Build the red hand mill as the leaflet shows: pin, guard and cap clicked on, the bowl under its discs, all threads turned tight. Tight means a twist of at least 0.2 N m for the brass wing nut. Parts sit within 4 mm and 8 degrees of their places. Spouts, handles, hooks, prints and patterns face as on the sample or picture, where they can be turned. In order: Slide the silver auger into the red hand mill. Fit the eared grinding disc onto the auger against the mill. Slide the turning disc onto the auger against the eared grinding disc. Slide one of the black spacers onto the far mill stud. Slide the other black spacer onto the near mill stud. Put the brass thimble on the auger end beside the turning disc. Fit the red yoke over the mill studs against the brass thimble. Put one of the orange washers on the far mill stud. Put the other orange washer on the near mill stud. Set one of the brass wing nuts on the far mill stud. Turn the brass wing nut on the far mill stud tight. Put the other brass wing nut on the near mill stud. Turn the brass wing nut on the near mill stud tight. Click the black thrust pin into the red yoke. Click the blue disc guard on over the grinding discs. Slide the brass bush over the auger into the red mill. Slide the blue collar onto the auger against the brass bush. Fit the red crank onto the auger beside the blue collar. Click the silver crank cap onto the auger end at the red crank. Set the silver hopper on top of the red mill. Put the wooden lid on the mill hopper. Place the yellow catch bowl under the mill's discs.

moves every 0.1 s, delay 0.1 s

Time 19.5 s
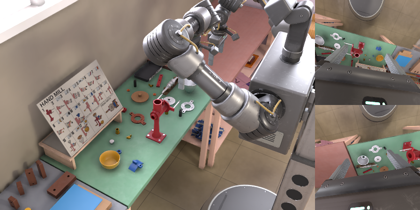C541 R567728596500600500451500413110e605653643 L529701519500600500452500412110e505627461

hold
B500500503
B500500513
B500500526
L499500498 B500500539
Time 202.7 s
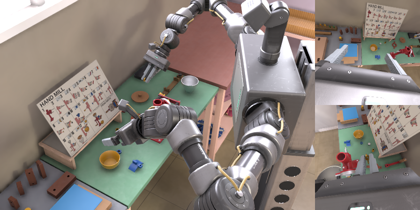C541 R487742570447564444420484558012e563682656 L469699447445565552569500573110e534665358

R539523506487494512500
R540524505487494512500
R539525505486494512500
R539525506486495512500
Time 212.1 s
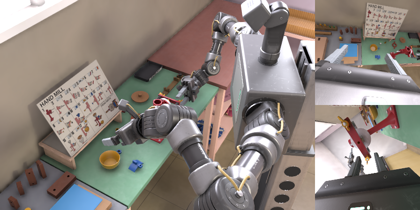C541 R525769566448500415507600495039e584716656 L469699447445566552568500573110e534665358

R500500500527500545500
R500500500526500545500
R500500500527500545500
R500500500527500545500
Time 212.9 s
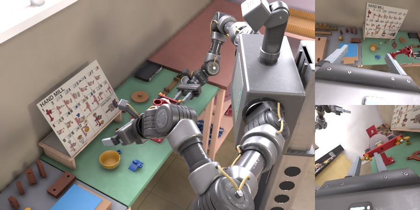C541 R525769566448499414416520551039e582716656 L469699447445566552568500573110e534665358

R500500500527500546500
R500499500525500542500
R501500500516500526500e497498500
R500500500506500510500
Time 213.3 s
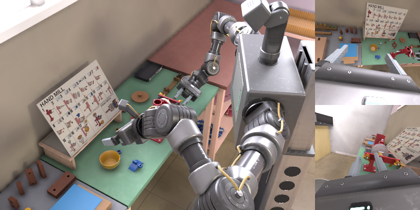C541 R525769566449500414427448544039e582715656 L469699447445566552568500573110e534665358

R500500500
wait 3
R500500500500500500468
hold
hold
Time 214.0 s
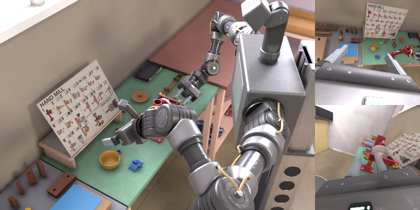C541 R525769566449500414428447544039e582715656 L469699447445566552568500573110e534665358

hold
hold
hold
hold
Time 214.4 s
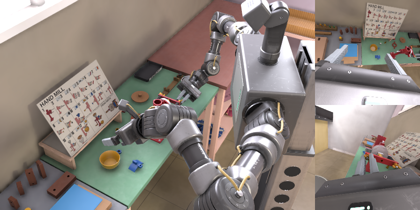C541 R525769566449500414428447544012e582715656 L469699447445566552568500573110e534665358

hold
R500500500489500481500
R500500500478500463500
R500500500474500456500
R499499500473500455500
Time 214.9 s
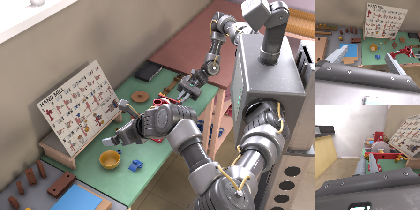C541 R525769566449499414415484551012e582716656 L469699447445566552568500573110e534665358

R499499500473500455500e500500500
R499499501473500455500
R499500501473500455500
R498500501473500455500
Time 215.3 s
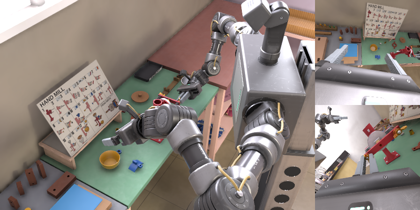C541 R525769566448499414430558542012e583716656 L469699447445566552568500573110e534665358

R498500501473500455500
R498500501473500455500e500500500
R498500501473500454500
R498501502473500455500
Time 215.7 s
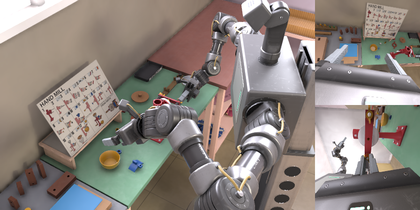C541 R525769566448499415485599508012e584716656 L469699447445565552568500573110e534665358

R498501502473500455500
R498501502473500454500e499499500
R498502502474500455500
R498502501474500455500
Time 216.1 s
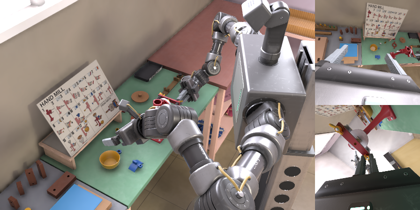C541 R525768566448499415548582470012e584716656 L470699447445565552568500573110e534665358

R498502501473500454500
R498502501473500454500
R499503501474500454500
R499503501473499454500
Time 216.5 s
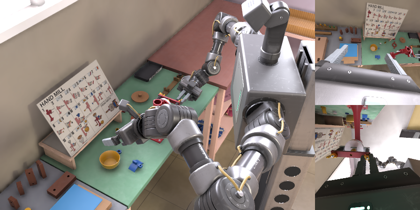C541 R525768566448499415584519448012e585716656 L469699447445565552568500573110e534665358

R499503501473499454500e498500500
R499503501474499454500
R500503501474499454500
R500503501474500455500
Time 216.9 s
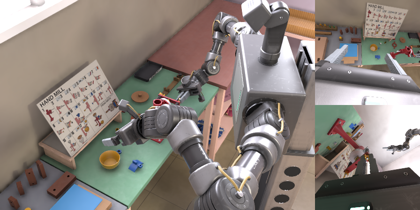C541 R525768566448500414566436460012e586716657 L469699447445565552568500573110e534665358

R500502500474500455500
R500502500473499454500e499500500
R501502500473499454500
R501502500473499454500
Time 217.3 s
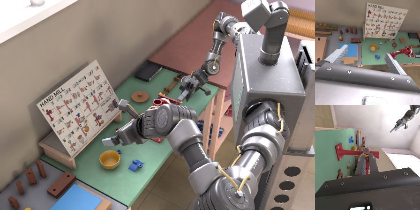C541 R525769566448500415517402490012e586717657 L469699447445566552568500573110e534665358

R501501500473499455500
R501501500475499458500
R501501500484499473500
hold
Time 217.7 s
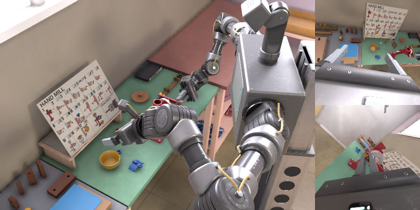C541 R525769566448500415457413526012e587717656 L469699447445566552568500573110e534665358

hold
hold
R501500500500500499527
hold
R501500500500499500500
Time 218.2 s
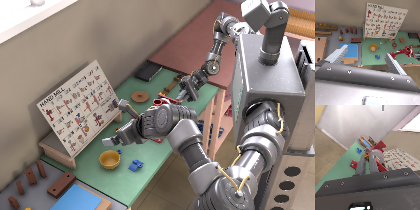C541 R525769566448500415454416528016e587717656 L469699447445566552568500573110e534665358

hold
hold
hold
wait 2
R500500500511500519500e497499500
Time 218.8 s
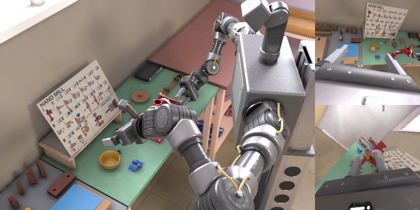C541 R525769566449500414454415528039e587717656 L469699447445566552568500573110e534665358

R500500500522500537500
R499500500527500545500
R500500500527501545500
R500500500527501545500e497499500
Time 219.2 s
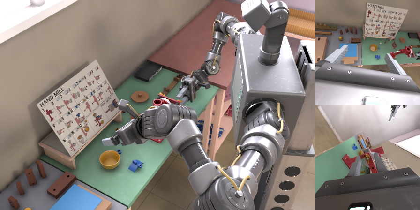C541 R525769566449500414495400503039e586717656 L469699447445566552568500573110e534665358

R500500500527500545500
R500500500527500545500
R500500500527500545500
R500500500527500545500
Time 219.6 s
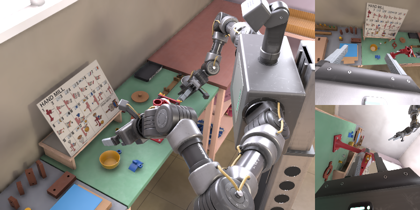C541 R525769566448500414556425466039e586716656 L469699447445566552568500573110e534665358

R500500500527500545500
R500500500527500545500e497499500
R500500500528500545500
R500500500527501545500
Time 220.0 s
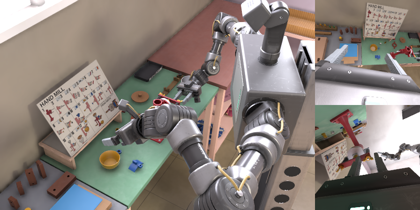C541 R525769566448500414585492448039e585716656 L469699447445566552568500573110e534665358

R500500500526501545500
R500500500527500545500e497499500
R500500500527500545500
R500500500527500545500
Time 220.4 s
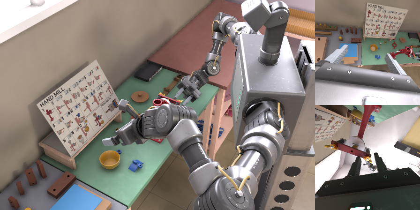C541 R525769566448500415565565460039e585716656 L469699447445566552568500573110e534665358

R500500500527500545500
R500499500527500545500
R500500500527500545500e496499500
R500500500527501545500
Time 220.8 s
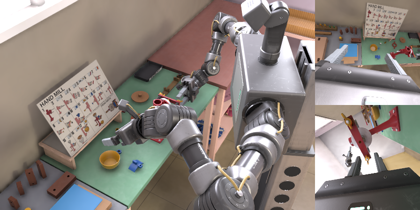C541 R525769566448500414508600495039e584716656 L469699447445566552568500573110e534665358

R500500500527501545500
R501500500527500545500
R501500500527500545500
R500500500527500545500e496499500
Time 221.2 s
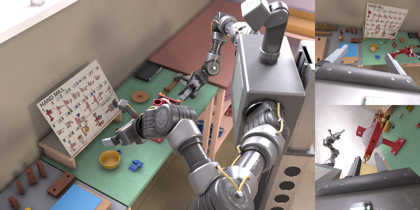C541 R525769566448500415446578533039e584716656 L469699447445566552568500573110e534665358

R500500500527500545500
R500500500527500545500
R500500500527500545500
R500500500527500546500
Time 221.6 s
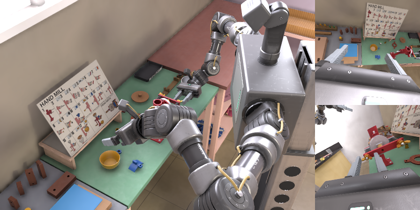C541 R525769566448500414415511551039e583716656 L469699447445566552568500573110e534665358

R500500500525500542500e496498500
R500500500516500527500
hold
R501500500501500501500
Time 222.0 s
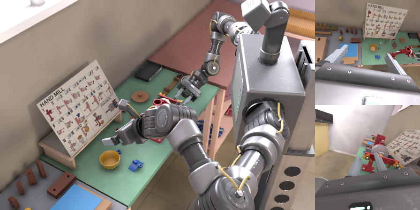C541 R525769566448499414428447544039e582715656 L469699447445566552568500573110e534665358

hold
R500500500500500500468
hold
hold
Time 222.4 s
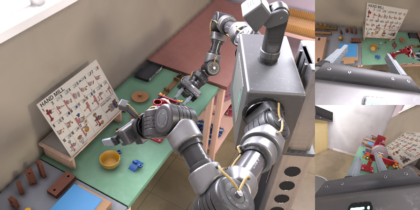C541 R525769566448500414428447544039e582715656 L469699447445566552568500573110e534665358

hold
hold
hold
hold
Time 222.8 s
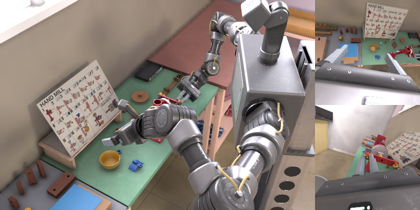C541 R525769566449500414427447544012e582715656 L469699447445566552568500573110e534665358

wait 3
R501498500
hold
hold
R501498500488500481500
R501498500476500461500
R500498500471500453500
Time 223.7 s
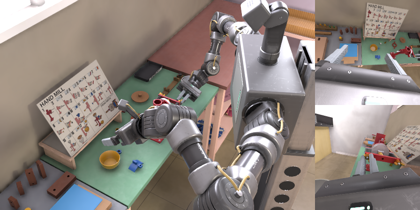C541 R525769566449500414419467549012e582715656 L469699447445566552568500573110e534665358

R500498500472500453500
R500498501472500453500e500499500
R499498501471500453500
R499498501471500453500
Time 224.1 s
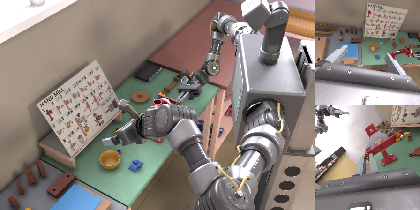C541 R525769566449500414424546546012e583716656 L469699447445566552568500573110e534665358

R498498501471500453500
R498498502471501452500
R498499502472501453500
R498499502472500453500e499499500
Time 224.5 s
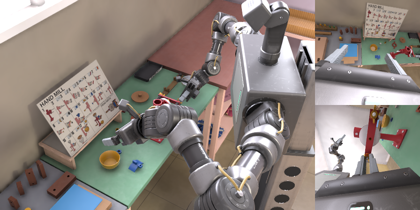C541 R526769566448500414477597513012e584716656 L469699447445565552568500573110e534665358

R497500502472500453500
R497500502472500452500
R497501502472501452500
R498501502472501452500
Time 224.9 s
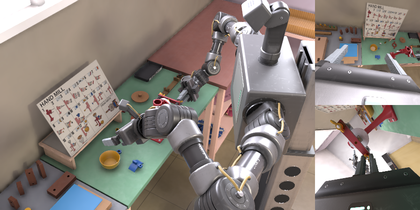C541 R526768566448499414552579468012e585716657 L470699447445565552568500573110e534665358

R498502502472500452500
R498502502472500452500e499499500
R499503502472500452500
R499503501472500451500
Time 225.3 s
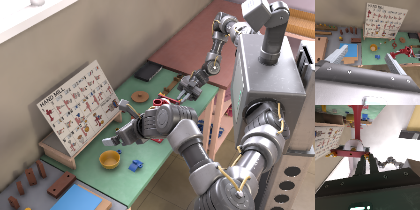C541 R525768566448499415583521449012e585716657 L469699447445565552568500573110e534665358

R499503501472499452500
R500503501472499452500
R500503501472499451500
R501503500472499452500e500499501
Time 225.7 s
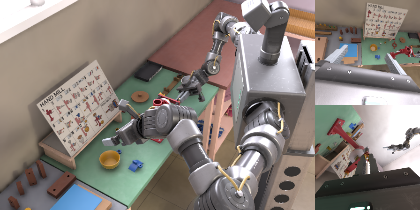C541 R525768566448499415570442458012e586716657 L469699447445566552568500573110e534665358

R501502500472499452500
R502502500472499452500
R502501500472499452500
R502501500471499452500e499500500
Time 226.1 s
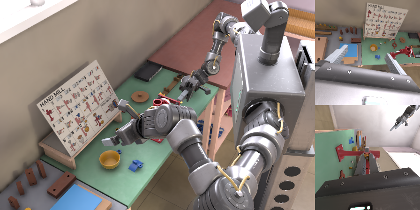C541 R524769566448500415512401493012e586716657 L469699447445566552568500573110e534665358

R502500500473499454500
R502500500480499467500
R502499500488499481500
R502499500
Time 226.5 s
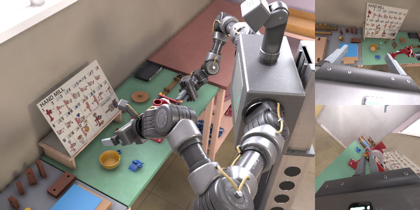C541 R525769566448500414458413525012e586717657 L469699447445566552568500573110e534665358

R502499500498500498500
hold
hold
R501500500500500500500
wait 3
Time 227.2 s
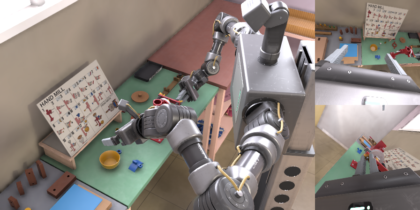C541 R525769566448500414454416527012e586717657 L469699447445566552568500573110e534665358

R500500500
hold
hold
hold
R500500500500500500527
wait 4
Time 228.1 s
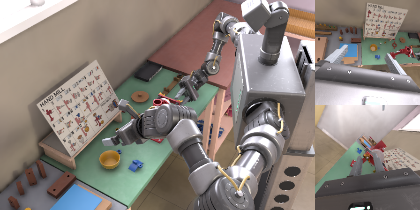C541 R525769566448500414454416528039e586717657 L469699447445566552568500573110e534665358

hold
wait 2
R501499500511500519500
R502499500522500537500
R502499500526500544500
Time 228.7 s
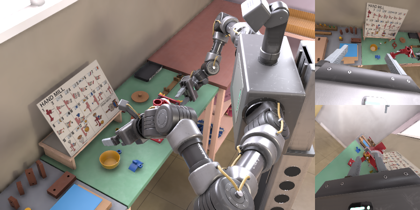C541 R525769566448500415478403513039e587717657 L469699447445566552568500573110e534665358

R501500500526500544500
R500500500527500544500
R499500500527500545500e496499500
R499499500527500545500
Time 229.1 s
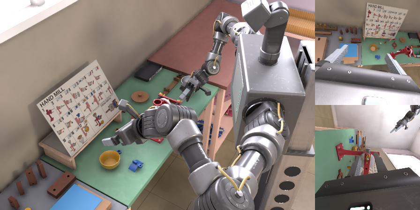C541 R525769566448500415541413475039e586716657 L469699447445566552568500573110e534665358

R500500500527500545500
R501500500527500544500
R500500500527500544500
R500500500527500544500
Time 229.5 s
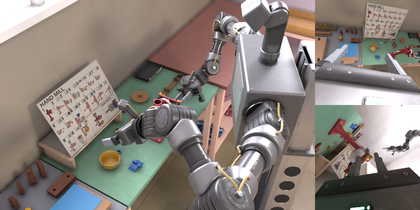C541 R525769566448500415579462452039e586716657 L469699447445566552568500573110e534665358

R500500500527500545500e496499500
R500500500526500544500
R500500500525500542500
R500500500516500526500
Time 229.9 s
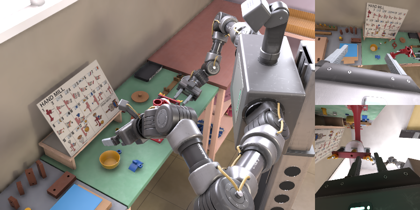C541 R525769566448500415580536452039e585716657 L469699447445566552568500573110e534665358

R500499500506500510500
hold
hold
R500500500500500500468
hold
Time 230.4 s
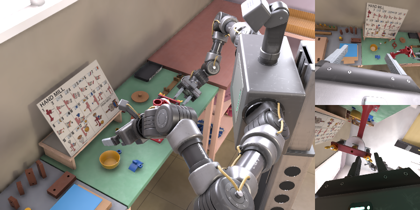C541 R525769566448500415572553456039e585716657 L469699447445566552568500573110e534665358

hold
R500500500
hold
hold
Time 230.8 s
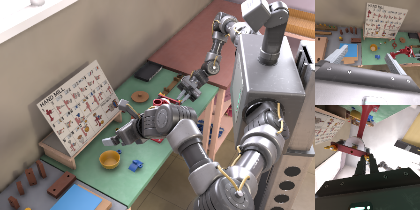C541 R525769566448500414572553456012e585716657 L469699447445566552568500573110e534665358

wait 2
R500500500492501487500
R500500500484501474500
R500499500481500469500
R500499500482500470500
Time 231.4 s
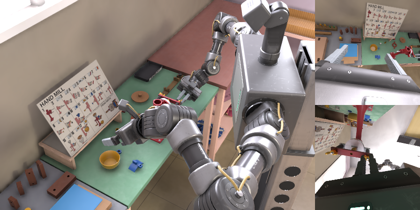C541 R525769566448500415580534451012e585716657 L469699447445566552568500573110e534665358

R500500500503500505500
hold
hold
hold
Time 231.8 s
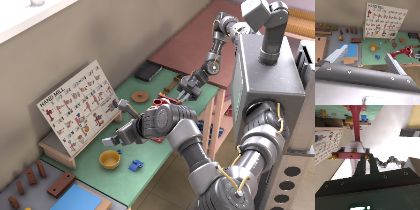C541 R525769566448500414583526450012e586716657 L469699447445566552568500573110e534665358

hold
R500500500493500489500
R500500500487500479500
R500500500490500483500
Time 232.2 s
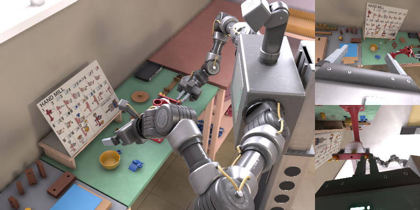C541 R525769566448500414585509448012e586717657 L469699447445566552568500573110e534665358

R500500500496500493500
hold
hold
hold
R500500500495500491500
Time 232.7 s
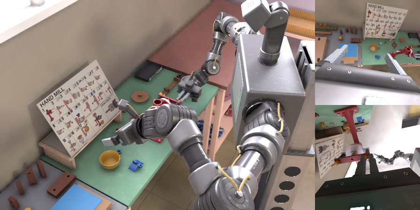C541 R525769566448500414586503448012e586717657 L469699447445566552568500573110e534665358

R500500500491500484500
R500500500493500487500
hold
hold
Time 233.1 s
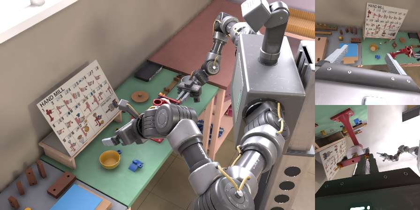C541 R525769566448500414585487449012e587717657 L469699447445566552568500573110e534665358

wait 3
R499501500
hold
hold
R499501500496501493500
R499501500492501488500
R499501500494501490500
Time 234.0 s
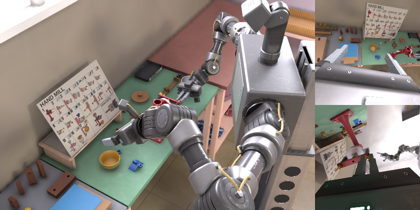C541 R525769566448500414584483449012e587717657 L469699447445565552568500573110e534665358

R499501500497500495500
hold
hold
R500500500500500500500
